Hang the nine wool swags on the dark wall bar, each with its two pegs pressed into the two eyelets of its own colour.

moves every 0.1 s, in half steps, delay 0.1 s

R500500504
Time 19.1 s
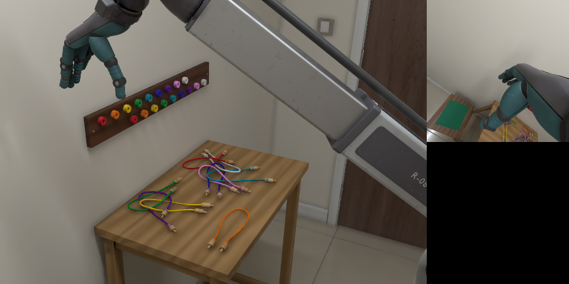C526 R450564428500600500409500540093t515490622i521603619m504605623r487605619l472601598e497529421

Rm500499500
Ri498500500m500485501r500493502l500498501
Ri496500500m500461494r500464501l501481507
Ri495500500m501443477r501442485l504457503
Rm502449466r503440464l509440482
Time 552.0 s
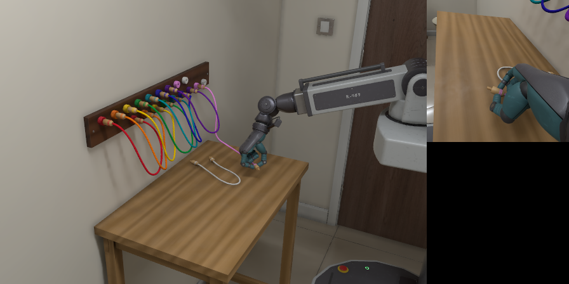C526 R540692596529592472406520471000t517536604i519559604m507531572r492528566l483530557e574635616

R481456506504556474500t505527479i506475478m500501499r500501498l500501500
R479454507507560477500t505528477i506475476m500501499
R476454506511564480500r500501498
R476454506512566484500t505528478
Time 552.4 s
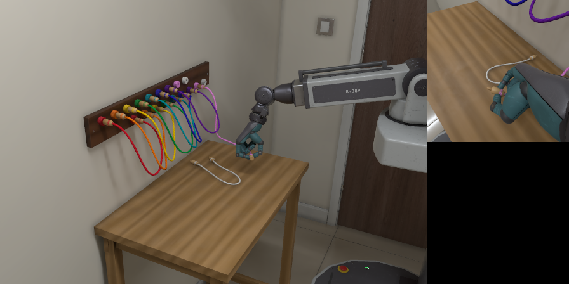C526 R536682597532587461408538510000t517536604i519559603m507532570r492529564l483531556e571625612

R472450506515568489500
R470448507515568495500
R468448508514566502500
R467448508510566509500
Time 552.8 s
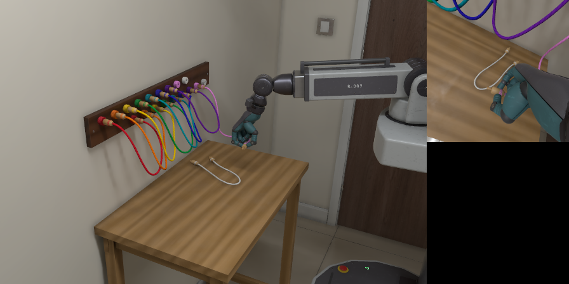C526 R530672598519588457428542555000t517536604i519559603m507532570r492529564l483531556e568615604

R464446507509564516500
R461444506507560521500
R458442508502556525500
R455442511500556524500
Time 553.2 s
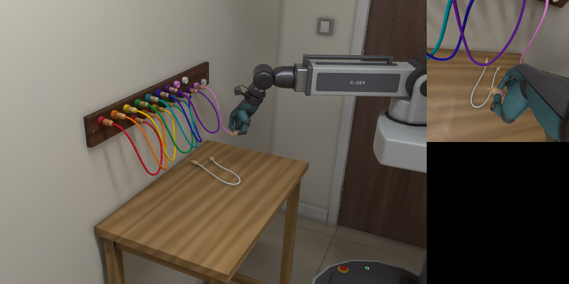C526 R521659599487592462460530587000t517536604i519559603m507532570r492529564l483531556e567606595

R451440513498556516500
R445438514495556509500
R438436514495554504500
R435434516495554504500
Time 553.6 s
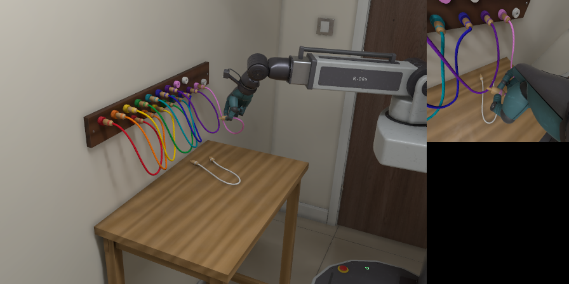C526 R511647602466589469490529595000t517536604i519559603m507532570r492529564l483531556e560599591

R432434519495552504500
R430436520497546503500
R428444521497540503500
R434454523497534503500
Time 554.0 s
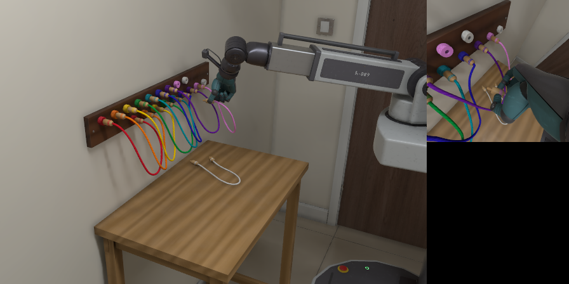C526 R497633605454587482524532592000t517536604i519559603m507532570r492529564l483531556e541587589

R441466524498526501500
R451476522498518501500
R460488518
R472494515
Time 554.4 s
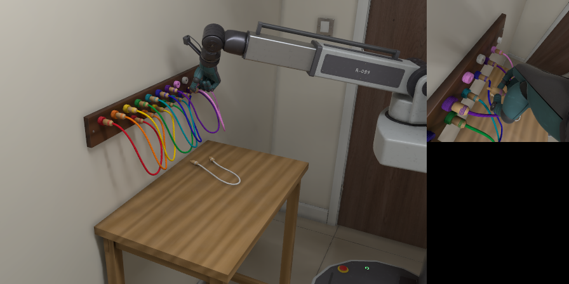C526 R484626610451586490542533585000t516536604i519559603m507532570r492529564l483531556e525580590

Rt505527478i506475478
Rt505523482i505478482m500500499r499500498l501500500
R501500502t504520486i504481486m500499498r500499497l500500498
Rt503516490i503484490
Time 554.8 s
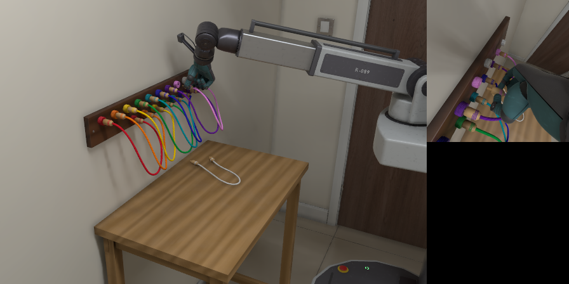C526 R481625611450586490542534584000t517536604i519559603m507532570r492529564l483531556e521579592

Rt502514491i503486491m500500499r500500498l501500500
Rm500500501r499500500l501500502
R497500503500502500500
R494500507501510502500
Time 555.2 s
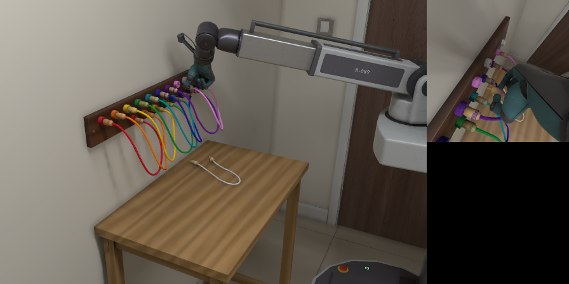C526 R480625611450586490542534584000t517536604i519560604m507532568r492528562l483531554e521579592

R491500509501514502500
R487500510500516500500
R487500510500514500500
R489500509
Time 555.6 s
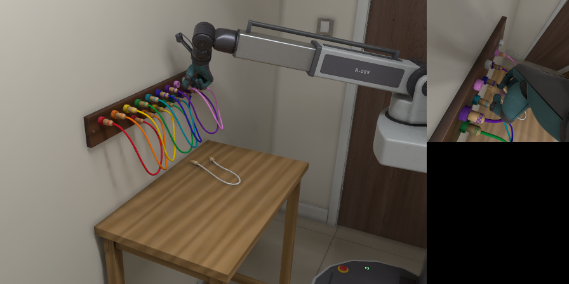C526 R479625613449586495549534580000t517536604i519560604m507532569r492528563l483531555e518579591

R490500507
R490500507
R490500507
R492498506
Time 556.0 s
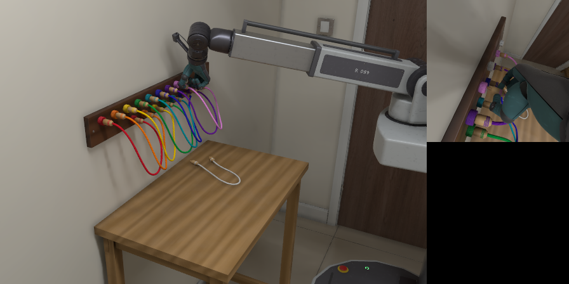C526 R476625614449586497552534579000t517536604i519560604m507532569r492528563l483531555e515579592

Rt503516490i504483488m500501501r500501500l500500502
Rt504519488i505480485
Rt504522485i505478482
Rt504525482i506477479l501500501
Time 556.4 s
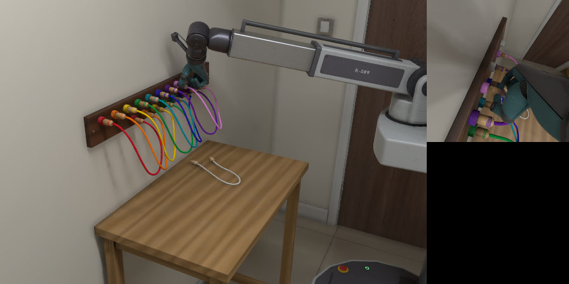C526 R476625614449586497551534579000t517536604i519559604m507532570r492529564l483531556e514579592

Rt505527480i507475477
R495502504t506530475i507473473
R494504505497502499500
R493504508
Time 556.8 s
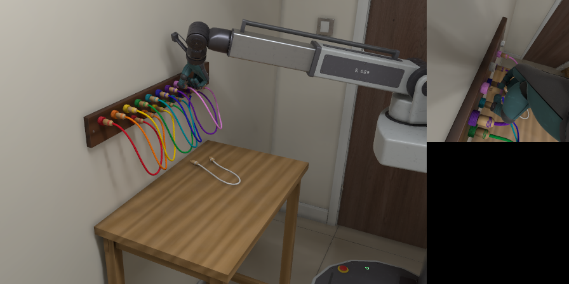C526 R476625614449586497551534579000t516536604i519559603m507533570r492529564l483531556e514579592

R493500510
R493498510
R493496508
R493496503
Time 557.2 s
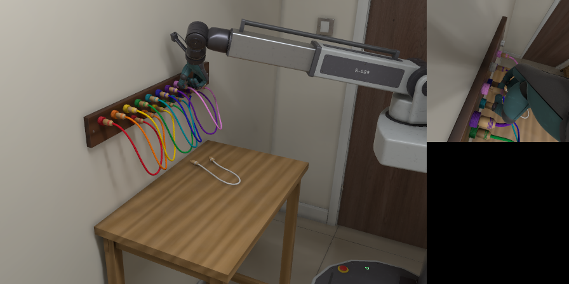C526 R475625615449586496552534578000t514537604i519559603m507533570r492529564l483531556e513579593

R492498501
R492502501
R493502503
R493500508
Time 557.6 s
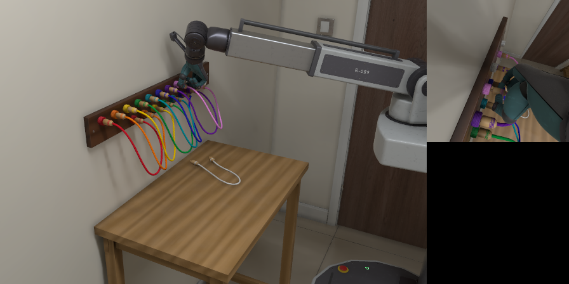C526 R475625615449586496553534578000t514538603i519560603m507533570r492529564l483531556e513579593

hold
hold
R494500505
Rt508523484i505477482
Rt503509495i502491495
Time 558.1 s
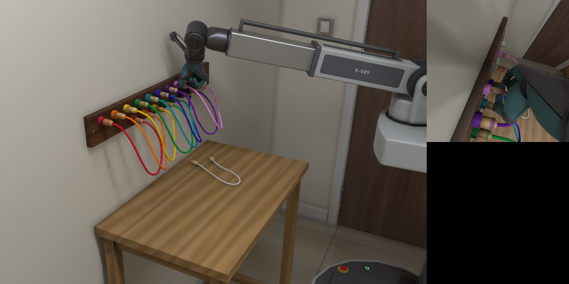C526 R475625615449586496552534578000t513538603i519560603m507533570r492529564l483531556e513579593

Rt500499500i500501500r500500499
Rr500500501
Rt500499500i499500500r499500500
R499500503t501499500i500500499r500500499
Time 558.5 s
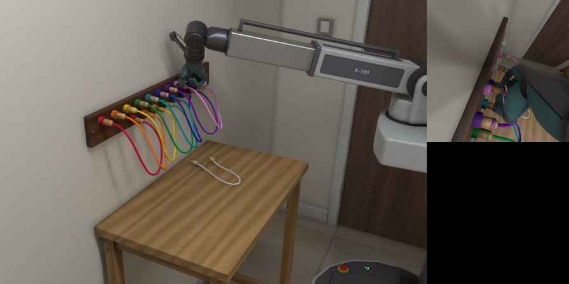C526 R474625615449586496552534578000t513537604i519563603m507533570r492529564l483531557e512579593

Rt501497500i500502500r500500499
Rt501491500i499506501m500500505r500500503l500500502
Rt503488501i498509501m500502509r499501507l500500505
Rt503492501i498505501m499502509r499501505l499501510
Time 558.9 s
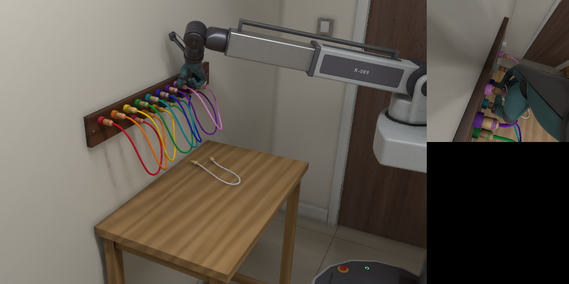C526 R474625615449586496552534578001t513533604i519565604m507533571r492529565l483531557e512579594

Rt503498500i499501501m499503509l499501507
Rm500501503r500501503l500500503
Rm500501503r500501503l500501502
R503500501m500501503r500501503l501501502
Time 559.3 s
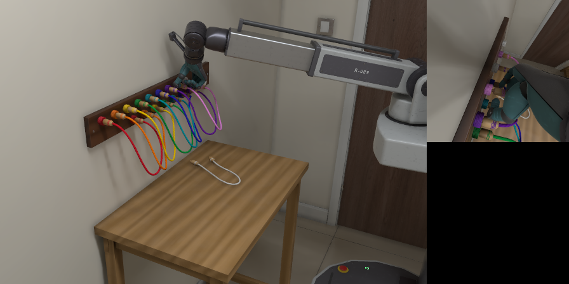C526 R474625615449586496552534578012t517525604i517570605m506535582r492530572l482531565e512579593

R504500500r500501503l500501502
R504500500m500501503r500501503l500501502
Rl500501502
Rm500500502r500500502l500500504
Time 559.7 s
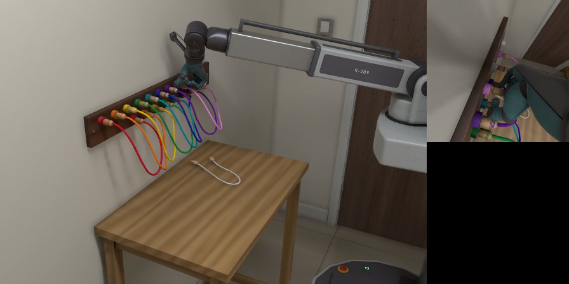C526 R475625615449586496552534578012t517526604i517570605m506536584r492531576l482532567e513579593

hold
Rl500500501
R504498500l501500501
R509498500t500502500i500498500
Rt501505500i501495500
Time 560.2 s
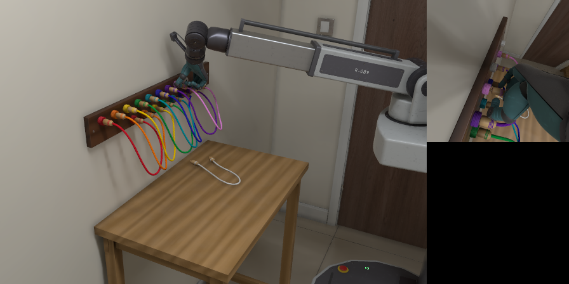C526 R475625614449586496552534578012t517526604i517570605m507536586r492531578l482532570e513579593

hold
Ri500495500
Rt500502500i501495499
Ri501495499
